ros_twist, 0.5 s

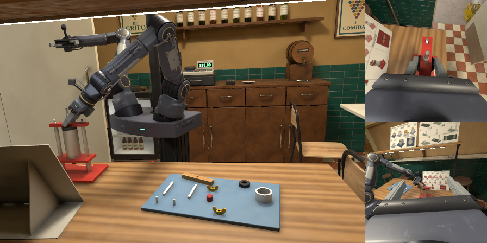R 272 -355 559, 70 71 -7, 71 -71 -3, 110. L 534 -5 236, 31 -65 -69, -91 -42 -1, 42. Base. Camera 1171 990 491, -80 -55 -25, -55 83 -5

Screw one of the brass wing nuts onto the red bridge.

right_twist: {linear: {x: 0.000, y: 0.000, z: 0.000}, angular: {x: 0.00, y: 0.00, z: 0.00}}
right_gripper: {position: 0.110}
left_twist: {linear: {x: -0.026, y: 0.074, z: 0.077}, angular: {x: 0.10, y: -0.06, z: 0.02}}
left_gripper: {position: 0.042}
cmd_vel: {linear: {x: 0.000, y: 0.000}, angular: {z: 0.000}}
